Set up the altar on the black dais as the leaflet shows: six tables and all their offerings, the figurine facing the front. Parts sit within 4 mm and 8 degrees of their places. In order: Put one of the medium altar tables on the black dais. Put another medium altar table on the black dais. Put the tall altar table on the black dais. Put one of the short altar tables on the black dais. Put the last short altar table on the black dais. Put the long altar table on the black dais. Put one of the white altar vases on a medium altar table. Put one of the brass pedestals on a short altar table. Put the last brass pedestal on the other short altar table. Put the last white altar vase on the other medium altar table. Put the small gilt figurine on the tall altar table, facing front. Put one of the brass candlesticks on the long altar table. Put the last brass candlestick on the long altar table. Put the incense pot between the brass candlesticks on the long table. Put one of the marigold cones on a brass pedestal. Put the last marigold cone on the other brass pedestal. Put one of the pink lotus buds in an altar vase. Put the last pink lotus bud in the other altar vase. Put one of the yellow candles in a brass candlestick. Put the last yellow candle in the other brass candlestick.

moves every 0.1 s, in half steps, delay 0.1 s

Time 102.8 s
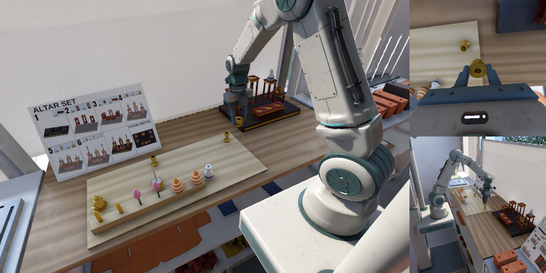C537 R531617431505599490591500542040e549504368

R521474616
R520476617
R521480616
R521482616
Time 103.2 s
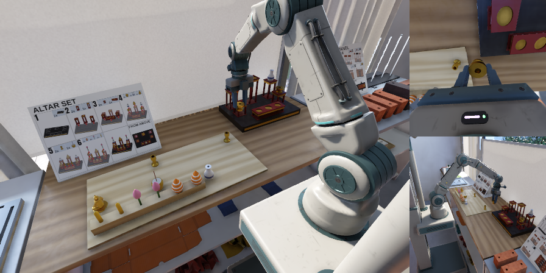C537 R535612454505599490591500542040e548512381

R521486613
R518496604
R514512575
R508528544
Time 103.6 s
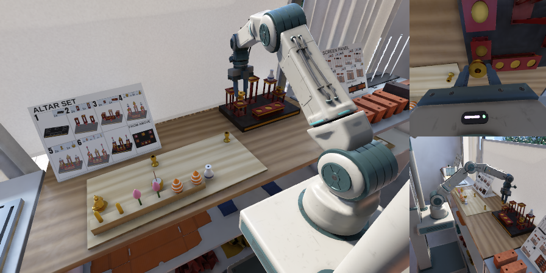C537 R539611476505599490591500542040e549526396

R502530518
R501526507
R500514503
hold
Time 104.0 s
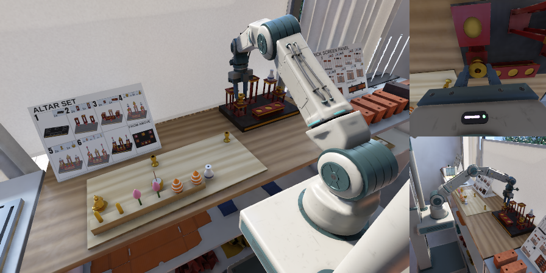C537 R540616480504599490591500542040e550532402

R499500499
hold
hold
hold
R499506499e492504500
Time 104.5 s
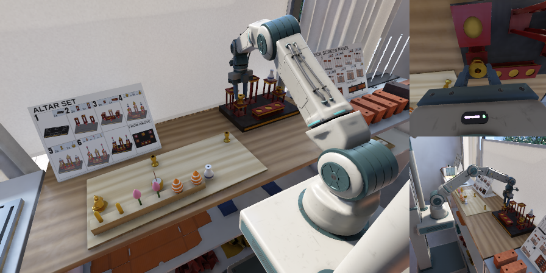C537 R540617480504599490591500542040e549533402

R500512497
R500516497
R500514500
R500510500
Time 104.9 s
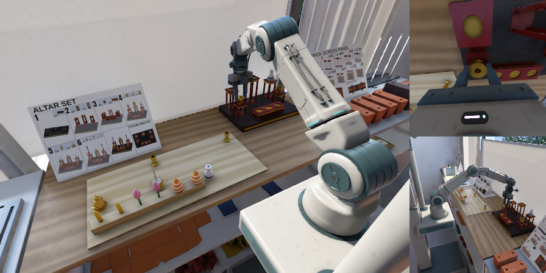C537 R540619479505599490591500542040e548533402

R500506500
R500502500
hold
hold
R500502500500500500517
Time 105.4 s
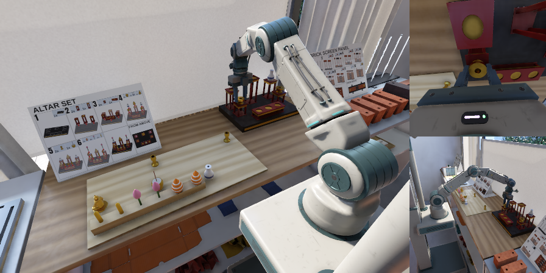C537 R540620480504599490591500542040e548534402

hold
hold
hold
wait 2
R499482501
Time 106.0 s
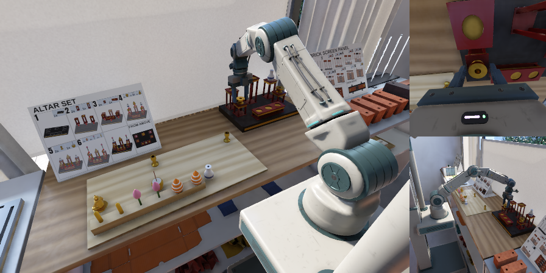C537 R540620480504599490591500542057e548534402

R497462500
R493446490500502500500
R487448473501506501500
R472464442504512501500
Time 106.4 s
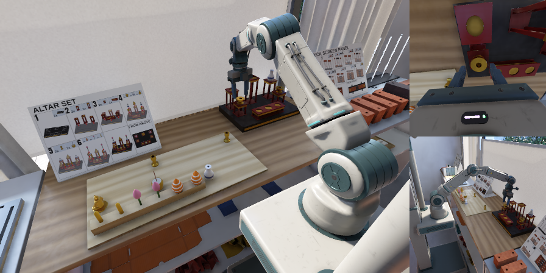C537 R539613479504599490591500541057e549532401

R462484413507516504500
R456502396509518503500
R456510393509520503503
R456514393507520501500
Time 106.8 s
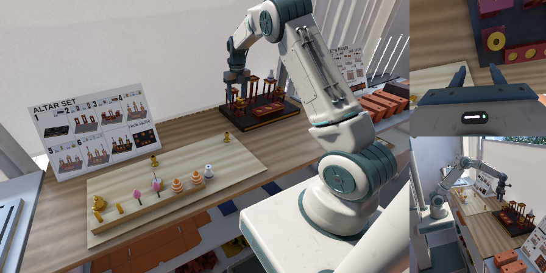C537 R531610461502600495595500531057e546518387

R456514393507520501500
R458514394507520501500
R458514394507520501500
R458514394507520501500
